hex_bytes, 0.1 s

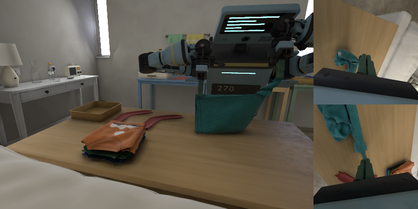R 201 174 804, -8 96 -26, -29 -27 -92, 2. L 493 83 715, -12 92 -38, -27 -40 -88, 2. Base. Camera 354, 0 27 96, 100 0 0

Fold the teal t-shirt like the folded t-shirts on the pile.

800800800800800800F7D8008067FF7F5803802FA675B800800
